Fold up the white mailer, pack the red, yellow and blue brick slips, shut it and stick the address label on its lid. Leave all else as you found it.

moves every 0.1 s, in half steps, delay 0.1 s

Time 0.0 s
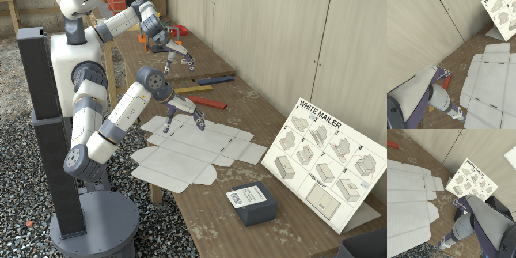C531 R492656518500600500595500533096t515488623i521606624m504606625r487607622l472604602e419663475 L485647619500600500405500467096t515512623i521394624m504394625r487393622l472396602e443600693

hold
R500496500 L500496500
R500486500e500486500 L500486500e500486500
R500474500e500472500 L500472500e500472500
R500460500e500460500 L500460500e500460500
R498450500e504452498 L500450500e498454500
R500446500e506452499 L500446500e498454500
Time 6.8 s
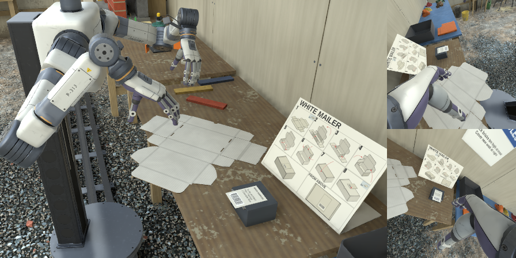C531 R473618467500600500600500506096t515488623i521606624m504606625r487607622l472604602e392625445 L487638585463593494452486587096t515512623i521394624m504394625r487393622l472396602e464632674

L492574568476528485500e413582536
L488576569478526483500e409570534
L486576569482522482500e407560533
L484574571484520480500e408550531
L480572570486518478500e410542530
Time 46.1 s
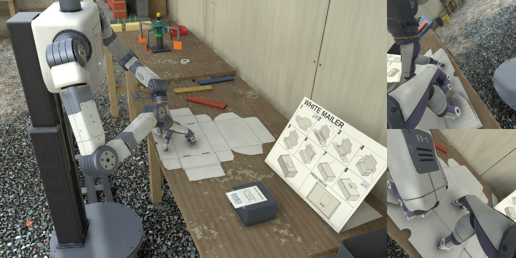C531 R485715579503600501583497555096t516488623i521606624m504607625r487607622l472604602e425673491 L465716598500600500476500597007t516483607i520465572m506456575r490460566l478461559e417660690

hold
Rt500504501
Rm502492502
R496518500
Rt500504501
Rm502492502
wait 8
Rm502491503
hold
hold
hold
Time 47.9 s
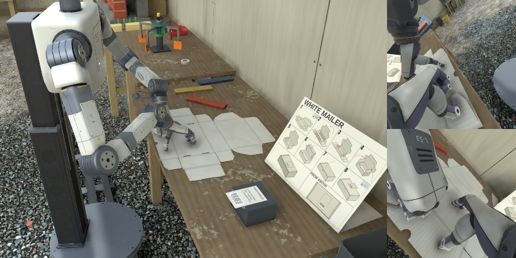C531 R485714579503600501583497555096t515489622i521606624m504606626r487607622l472604602e425673491 L465716598500600500476500597007t516483607i520465572m506456575r490460566l478461559e417660690

hold
hold
Rm502492501
hold
hold
hold
hold
hold
hold
hold
hold
Rm503491502
hold
hold
Rt499503500
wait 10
R496514500 L502488504
R496510500 L501470508
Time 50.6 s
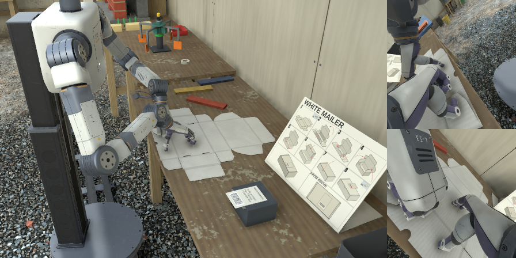C531 R485715579503600501583497555096t515489622i521606624m504607625r487607622l472604602e425673491 L465716598500600500476500597007t516483607i520465572m506456575r490460566l478461559e417660690

R496504500m502491502 L498450520
R494498499 L492442533
R494492499t500499501 L488446549
R496488500t500497501 L485456561
R500484500t500497500m499500500 L484466567
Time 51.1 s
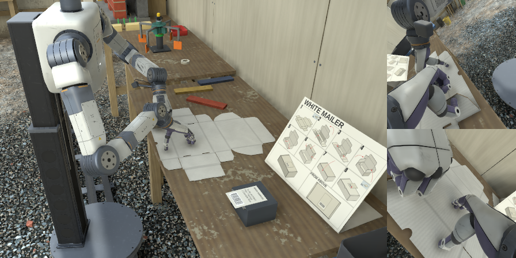C531 R484713579501600500583499556096t515490623i521606624m506599627r487607622l472604602e426673491 L463705605501600500476500597008t516483607i520465572m506456575r490460566l478461559e416654697

R502482502m498506499 L484472571
R505486513500488500500m498508498 L487482573
R508488531500474500500 L491492575
R513494556498454502500 L501510579
R519498579498438502500 L509524580500498502500
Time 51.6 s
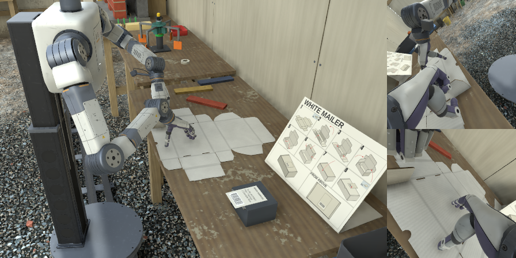C531 R485710583500600500576500565096t514488623i521606624m504606625r487607622l472604602e430672492 L460699623501600500476500597008t516483607i520465572m506456575r490460566l478461559e409639710

R522500589498430500500 L513532580
R523500593500428500500 L513534580
R523500593500426500500 L512534582
R521500593500426500500 L513532580
R521500593500426502500 L511532580500498500500
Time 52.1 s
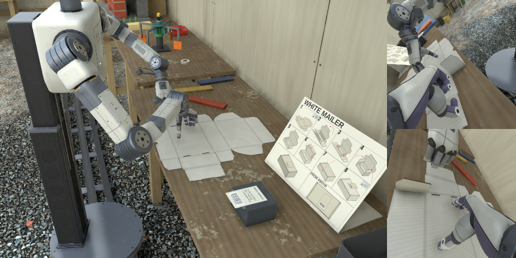C531 R490710605500600498526502596096t515488623i521606624m504606625r487607622l472604602e452664505 L463707643500600500475500597008t516483607i520465572m506456575r490460566l478461559e403629716

R522500589500430502500 L511532578
R519498577502440500500 L510526568
R513498558502454500500 L508520551
R506500533502474500500 L503512527
R503500512500488500500
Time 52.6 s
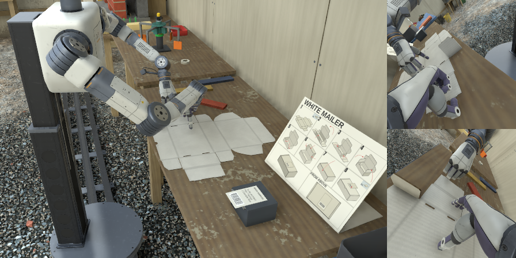C531 R495710623500600498477502597096t515488623i521606624m504606625r487607622l472604602e466655528 L466713659500600499475501597008t516483607i520465572m506456575r490460566l478461559e401626717

R500500500
hold
hold
hold
hold
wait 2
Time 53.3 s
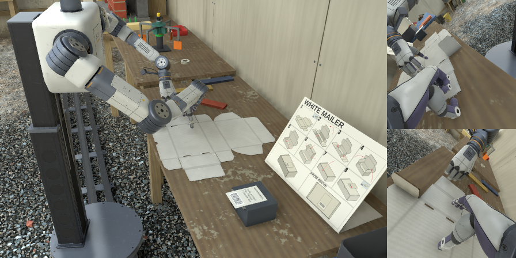C531 R495710624500600498474502597096t515488623i521606624m504606625r487607622l472604602e466654531 L466714659500600499475500597008t516483607i520465572m506456575r490460566l478461559e400626717

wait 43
R500516500 L500526500
R500530500 L500548498
R500540500 L500544496
R500536500 L502520496
R500526498 L501510488
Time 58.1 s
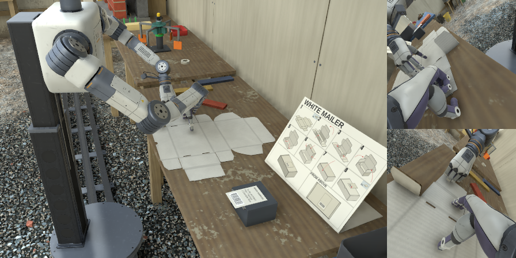C531 R495714624500600499474501597096t515488623i521606624m504606625r487607622l472604602e465655532 L466719659500600499474500597007t516483606i520465572m506456575r490460566l478461559e401630715

L504510482500500500500
R502522496m500502502 L509508477
L509508475
hold
L501506490
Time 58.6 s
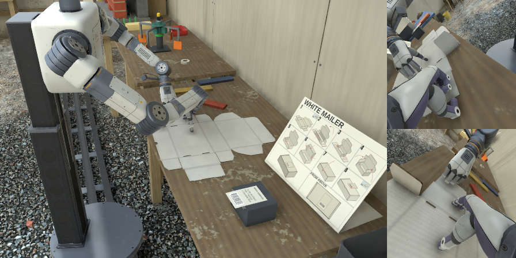C531 R495715624500600502474498597096t515488623i521606624m504605624r487607622l472604602e464656532 L467719655501600501474499597008t516484607i520465572m506456575r490460566l478461559e402632714

Rt501500500m499503502 L501498490
L503488490
Rm499504502 L503478490
L505468491
Rm498505502 L506462487
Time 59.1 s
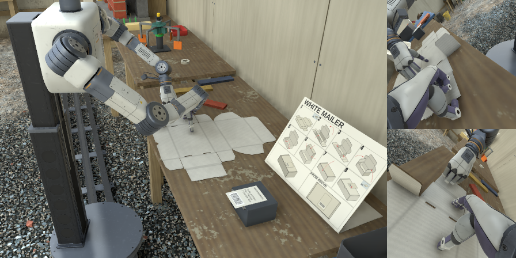C531 R495714624500600503474498596096t515488623i521606624m505605625r487607622l472604602e464656531 L467717654500600501474499597010t516486608i520465572m506456575r490460566l478461559e403631715

Rm498505501 L508458481
Rm498506501 L509456477
Rt499500500 L509460475
Rm498507500 L508474481
hold
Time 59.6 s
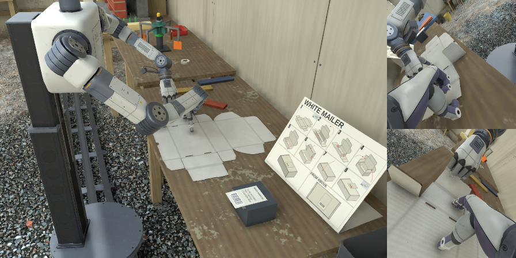C531 R495714624500600503474497596096t516488623i521606624m505605626r487607622l472604602e464656531 L468707650500600501474499597010t517486608i520465572m506456575r490460566l478461559e403627716

hold
Rm497507499
hold
Rm497508499
hold
hold
Rt501500500
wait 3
Rm498508500
hold
hold
Rt501501500
Rt501503500
Rt501504500
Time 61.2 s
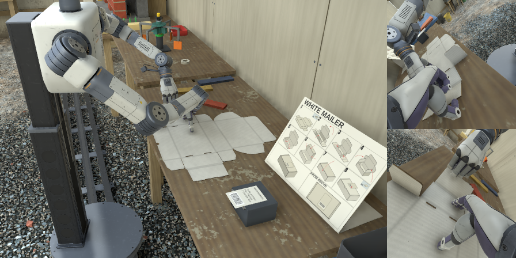C531 R495714624500600502474498596096t515488623i521606624m504606625r487607622l472604602e464656531 L468706649500600501474499597010t517486608i520465572m506456575r490460566l478461559e403627716

Rt500504501
Rt500502501
hold
hold
hold
Rm499502501
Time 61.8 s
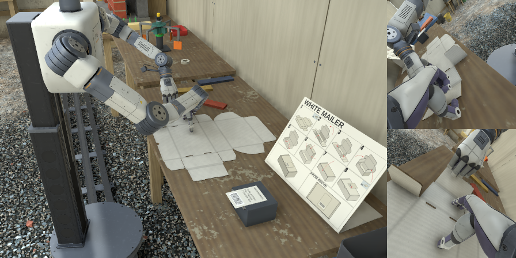C531 R495715624500600502474499597096t516490623i521606624m503612624r487607622l472604602e464656532 L468706649500600501474500597010t517486608i520465572m506456575r490460566l478461559e403627716

Rm499500502
Rt499502500m500498502
Rm500497502
Rm500496502
Rt499503501m500495502
Rm500494502
Rm501493502
Rm501492502
Rt499502500m501491502
Rm501491502
Rm501490502
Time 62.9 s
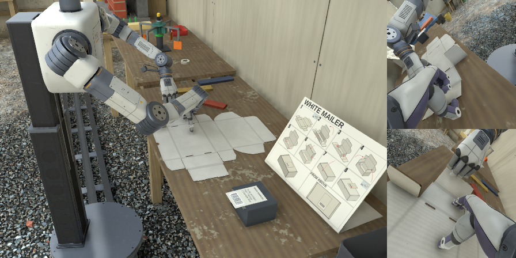C531 R495715625500600502474498597096t515490623i521606624m503610625r487607622l472604602e464656532 L468706650500600500474500597010t517485607i520465572m506456575r490460566l478461559e403627716

Rt499503501m501490502
Rm501489502
Rt500503501m501488502
hold
Rt500503500m501488503
Rm501487503
hold
Rt500503501m502486503
Rm502485503
Rm502485503
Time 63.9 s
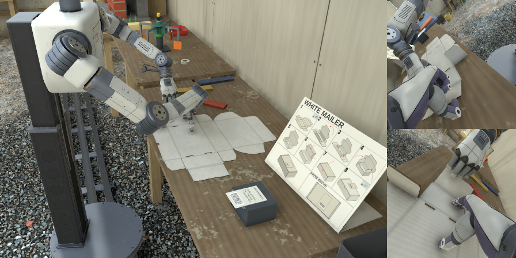C531 R495715625501600502474499597096t515490623i521606624m504609624r487607622l472604602e464656532 L468706649500600500474500597009t517485607i520465572m506456575r490460566l478461559e403627716

Rm501484503
hold
Rm501484503
Rt500502500m501483503
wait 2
Rt501502501m501483503
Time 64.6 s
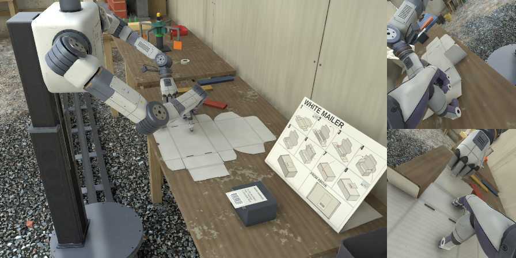C531 R495715625501600502474498597096t515491623i521606624m504608625r487607622l472604602e464656532 L468706649500600500474500597009t517485607i520465572m506456575r490460566l478461559e403627716

hold
Rm502483503 L502506502500498500500
Rm502483503 L497516512500496500500
Rt501502500 L491530525500496500500
Rt501501500m501482503 L490544533500496500500
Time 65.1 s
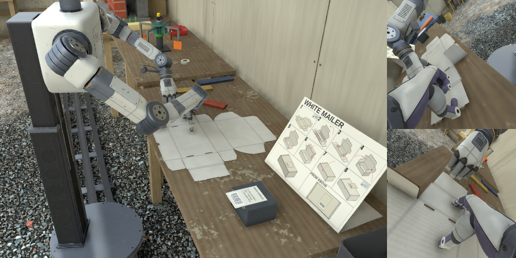C531 R495714625500600502474498597096t515491623i521606624m504607625r487607622l472604602e464656532 L468707650500600500473500596008t516484607i520465572m506456575r490460566l478461559e403627716

L490552533
L496548520
L500536504
R501522488492500501500 L506520487
R504520486496498502500 L509506479
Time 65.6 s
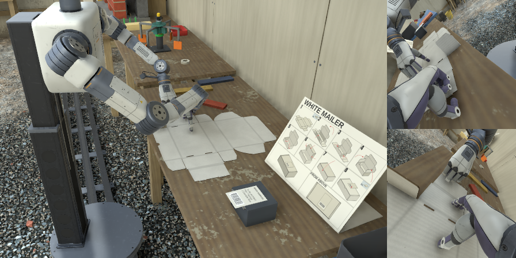C531 R495714625500600503474498597096t516491623i521606624m504607626r487607622l472604602e464656532 L466718656500600500471500596008t516483607i520465572m506456575r490460566l478461559e401630715

R506516483504496504500m501483502 L511494473
R508510481513494506500 L511480473
R509504479525496509500t499500500m500494500 L509462477
R507502479535498512500m499510499 L509446479
R507502479537500512500t497498499m499515498 L509440479
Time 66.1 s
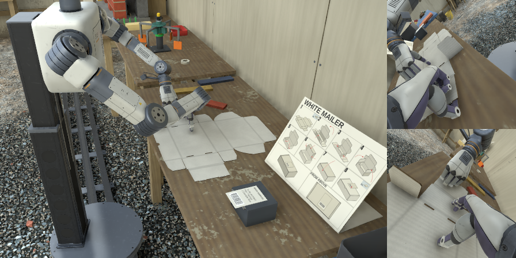C531 R496713624497599512471488595089t518494624i521606624m505590628r487607622l472604602e463657529 L468715650500600500471500596008t516484607i520465572m506456575r490460566l478461559e403631714

R506504481533500512500m499513498 L511440475
R506506485529500509500t496497499 L511444473
R504508486525500509500 L514446467
R503508488519500506500 L512450463
R503510490516500504500 L515454459
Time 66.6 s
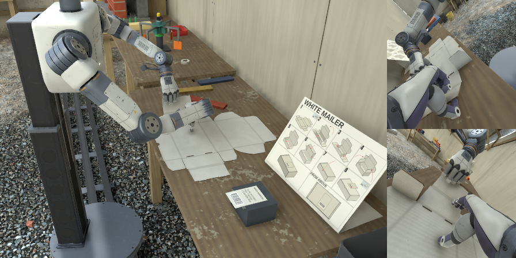C531 R496710622490593535474464589094t518497624i521606624m504606626r487607622l472604602e458662525 L469700644500600500471500596008t516484607i520465572m506456575r490460566l478461559e405628716

R503512494514500504500t496495499 L517458456
R500514496508500503500t495495499 L518462452
R500518502496498500500 L518472448
R499522506487500494500t495495499 L518490448
R501524508483506494500 L518518452
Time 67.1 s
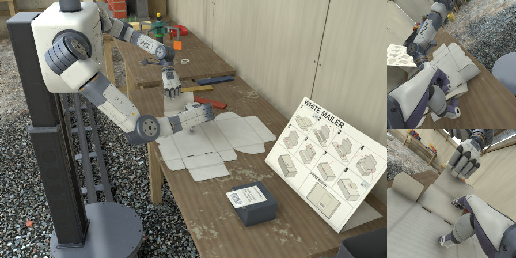C531 R496709621488591539474459588093t517498624i521606624m504606626r487607622l472604602e457663524 L473690632501600500471500596008t516484607i520465572m506456575r490460566l478461559e411632713

R507522505488518497500e499502488 L515534459
R518516500504542500500t494496499e474520465 L511532471
R527512491518562500500 L508520481
R530508485526574499500 L508514485
R530508481527574497500 L506514487i500500499
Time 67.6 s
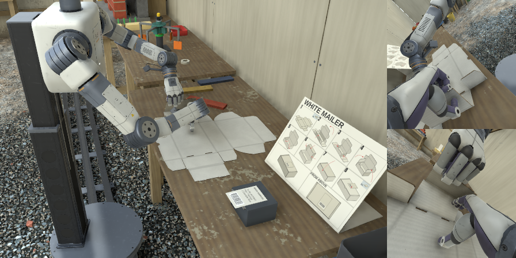C531 R499710622499593536497464593096t517495624i521606624m504606625r487607622l472604602e455665519 L475695624500600500471500596009t516484607i520465573m506456575r490460566l478461559e416641707

R528508483527574493500t494497499e395560484 L508516487
R522508484523566493500e375566517 L508520485i500501499
R513510489517548492500e392552531 L509534479
R509512493511528495500t493498499 L509548477
L508560481i500500501
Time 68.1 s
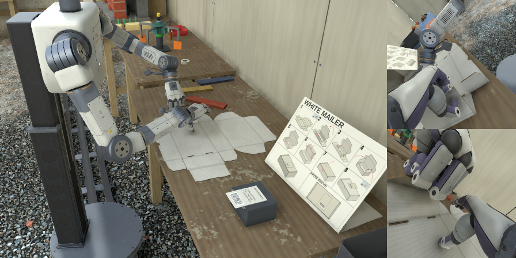C531 R506708619524587544542450576096t516495623i521606624m504606625r487607622l472604602e431678518 L476698620500600501472500596009t516484607i520465571m506456575r490460566l478461559e418645704

R504514498504504496500t497498500 L510560487
L507554493
Rt499497500 L502542496
Rt500496499 L502522500
Rt501496499 L502510502
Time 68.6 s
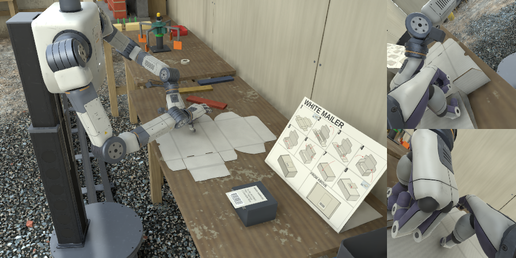C531 R507707618529585544547447571095t512496624i521606624m504606625r487607622l472604602e427679520 L478711616500600500472500596007t516483607i520465572m506456575r490460566l478461559e419651699

R502516500t502496499
Rt502496500
Rt503497500
hold
Rt504496500 L504502500
hold
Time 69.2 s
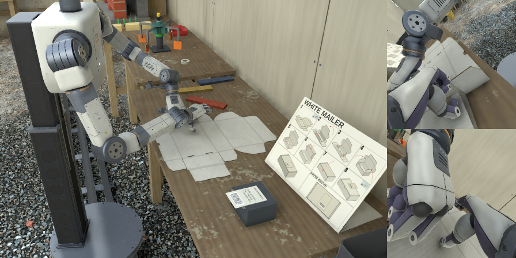C531 R507707618530585544547447571095t514496624i521606624m504606625r487607622l472604602e427679520 L477712616500600500471500596007t516483607i520465572m506456575r490460566l478461559e418651699

Rt504496499 L506504501
Rt504496499 L504504502
Rt505496499
hold
hold
Rt505496500
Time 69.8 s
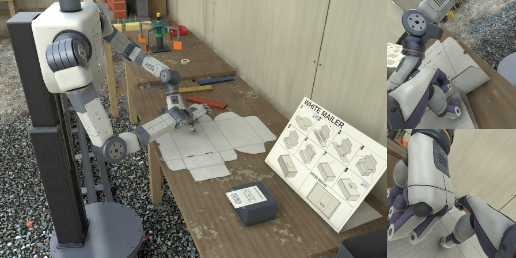C531 R507707618530585544546447571095t515496624i521606624m504606625r487607622l472604602e427679520 L478713616500600500471500596007t516483607i520465572m506456575r490460566l478461559e419651699

hold
Rt506496500
Rt506496499
hold
hold
Rt506496499
hold
hold
Rt507496500
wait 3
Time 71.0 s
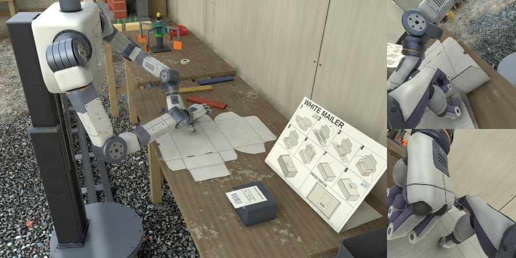C531 R507707618530585544546447571095t516496624i521606624m504606625r487607622l472604602e428679519 L478713616500600500471500596007t516483607i520465572m506456575r490460566l478461559e419651699

hold
hold
hold
hold
hold
Rt506495499
hold
Rt505496499
hold
hold
Rt504496499
hold
Rt503496499
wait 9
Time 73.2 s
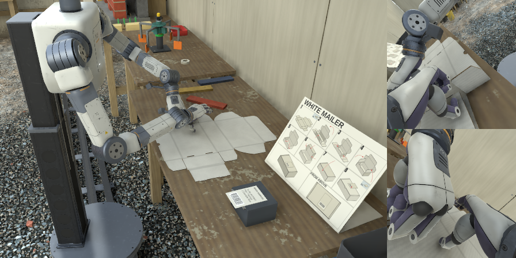C531 R507707618530585544546447571095t515496623i521606624m504606625r487607622l472604602e427679519 L478713616500600500471500596007t516483607i520465572m506456575r490460566l478461559e419651699

hold
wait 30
R498512504 L502486500
R498508504 L502468500
R498502502 L501446508
R498496502 L496438520
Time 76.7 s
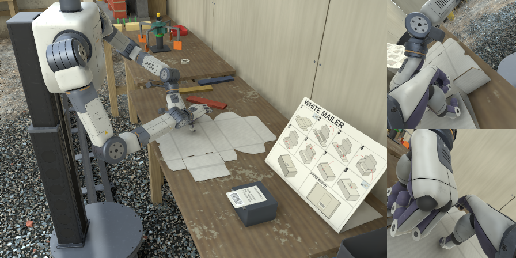C531 R507707618530585544546447571096t514495623i521606624m504606625r487607622l472604602e427679520 L478710616500600500471500596007t516483607i520465572m506456575r490460566l478461559e419650700

R498490502 L490436535
R500484502 L485440544
R500482500t499496501 L486442547
R500482498500500500500t497496501 L490444547
R503486490496504504500t497497500 L506460553
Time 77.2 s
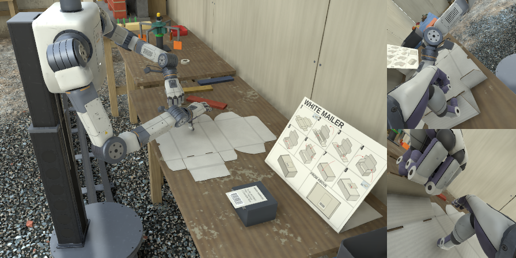C531 R507705618530584545546446570096t518491623i521606624m504606625r487607622l472604602e427679520 L476695625501600500471500596007t516483607i520465572m506456575r490460566l478461559e416640708

R509492479491508509500 L527480560
R513502461484514516500e500500500 L569504561
R519510446477518521500e518494484 L610516553e553516476
R524512436473520525500e533488474 L633524546500498502500
R526514433471522527500e548482471 L632532542
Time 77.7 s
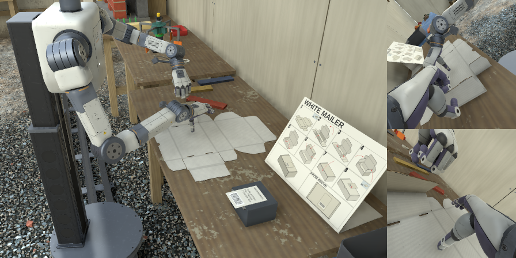C531 R508704611524591534557458571096t515488623i521606624m504606625r487607622l472604602e427679519 L487691638500600500471500596007t516483607i520465572m506456575r490460566l478461559e418635710

R527514429468524528500e558474467 L607564535
R527516427466526528500e566468468 L575596527
R524516434471524527500e562466473 L538606519
R519514446475518521500e546474485 L514590514
R510508469486510512500 L501554508
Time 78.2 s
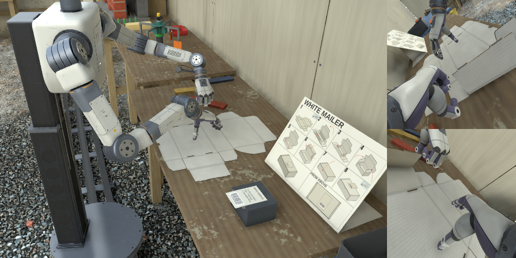C531 R513708594508599509575488565096t515488623i521606624m504606625r487607622l472604602e440673512 L510704645499600500471500596007t516483607i520465572m506456575r490460566l478461559e432645697

R503502488 L500522502500498498500
hold
hold
hold
hold
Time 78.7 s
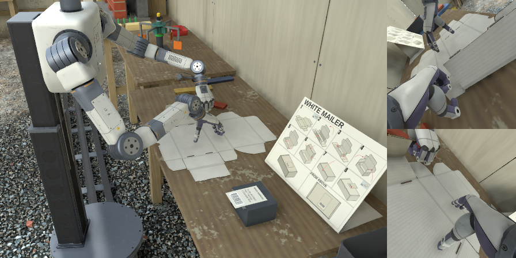C531 R515709589500600500580499561096t515488623i521606624m504606625r487607622l472604602e443671511 L511714647500600500470500595007t516483607i520465572m506456575r490460566l478461559e432647695

hold
L496500500
hold
hold
hold
